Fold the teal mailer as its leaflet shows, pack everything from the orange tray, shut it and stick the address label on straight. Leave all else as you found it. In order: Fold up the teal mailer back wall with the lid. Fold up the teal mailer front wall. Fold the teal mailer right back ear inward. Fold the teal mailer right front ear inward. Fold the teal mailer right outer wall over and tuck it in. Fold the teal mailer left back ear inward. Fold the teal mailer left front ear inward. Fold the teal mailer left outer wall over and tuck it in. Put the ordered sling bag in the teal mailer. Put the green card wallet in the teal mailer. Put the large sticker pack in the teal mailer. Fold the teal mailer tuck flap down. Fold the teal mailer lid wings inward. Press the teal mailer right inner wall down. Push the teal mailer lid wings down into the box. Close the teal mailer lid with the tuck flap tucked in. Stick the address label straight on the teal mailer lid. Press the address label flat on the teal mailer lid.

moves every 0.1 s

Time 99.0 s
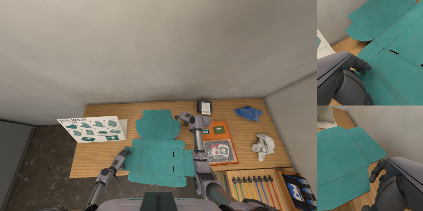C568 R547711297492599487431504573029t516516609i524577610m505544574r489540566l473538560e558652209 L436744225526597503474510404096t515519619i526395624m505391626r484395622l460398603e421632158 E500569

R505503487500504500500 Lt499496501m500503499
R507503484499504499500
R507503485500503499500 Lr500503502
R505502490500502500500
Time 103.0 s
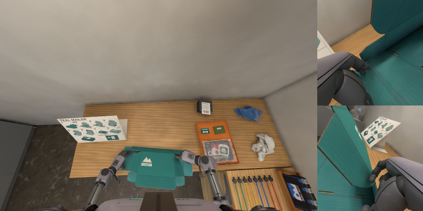C568 R545726231474596487413483546029t516517609i524577611m505544574r489540566l473538560e575638162 L436744225526597502473510404096t514518619i526395624m505394625r484394623l460398603e421632158 E500569

R511477546496510490500i500501500 Lr500502500
R518484544495511489500i500500499
R523491532497508491500i500499499
R526496520499505494500
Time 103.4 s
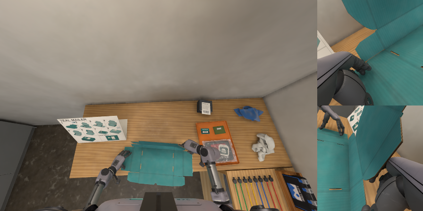C568 R551720246484598485418496557029t516517609i524577610m505544574r489540566l473538560e575641169 L436744225526597502472509404096t515519619i526395624m505394625r484394622l460398603e421632158 E500569

R527499510499503497500
R523500507499502498500
R514500503
hold
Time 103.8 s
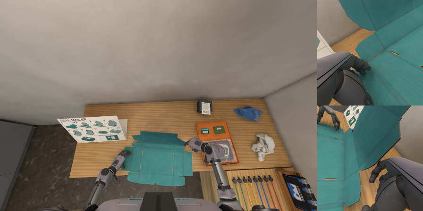C568 R560720250487598484420500560029t516516609i524577610m505544574r489540566l473538560e582640172 L436744225526597502472509404096t515519619i526395624m505394625r484394622l460398603e421632158 E500569

hold
hold
R499503507498500503500
R494506516495499507500
R483510519491498510500
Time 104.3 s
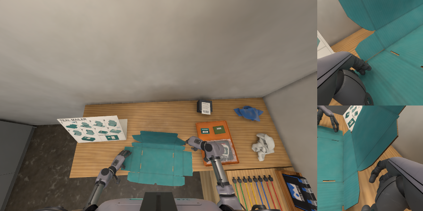C568 R559721253483597480420498560029t516516609i524577610m505544574r489540566l473538560e582643177 L436744225526597502472509404096t515518619i526395624m505394625r484393622l460398603e421632158 E500569

R472511514489497511500
R467501503490495510500
R471491492493493508500
R481489482498490505500
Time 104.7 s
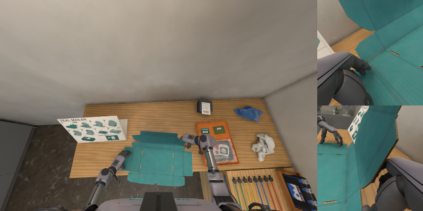C568 R545722254471589466416494554029t516516609i524577610m505544574r489540566l473538560e573648187 L436744225526597502472509404096t515519619i526395624m505394625r484393622l460398603e421632158 E500569

R492492477505488502500
R496496467509488500500
R495501461510490500500
R495508456511493502500 Lt502497502
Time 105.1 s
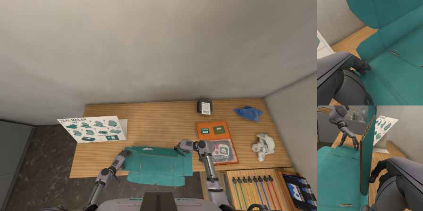C568 R542720241475592471408487538028t516517609i524576610m505544574r489540566l473538560e571645176 L436744225526597502473509404096t515519619i526395624m505394625r484394622l460398603e421632158 E500569

R496513456511498502500
R498519457509503501500
R498524459507506501500
R499529464505507499500i500501500
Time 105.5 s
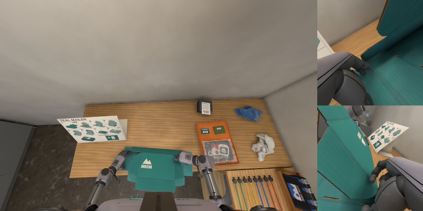C568 R540728224472595485410480538028t516517609i524576610m505544574r489540566l473538560e571638162 L436744225526597502472509404096t515519619i526395624m505394625r484393622l460398603e421632158 E500569

R499533469503507497500
R500530478501504495500
R500525485499501494500
R500515492
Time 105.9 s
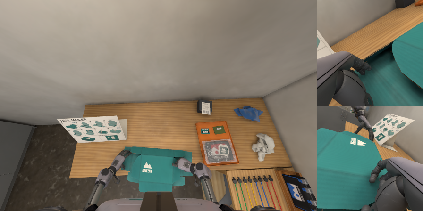C568 R539740214477597489411484543028t516517609i524576608m505544574r489540566l473538560e567637159 L436744225526597502473509404096t514519619i526395624m505394625r484394622l460398603e421632158 E500569

R501505497
R502495502500500501500i500502503
R502485508500499503500i500502503
R503474518500497504500 Lr500502502
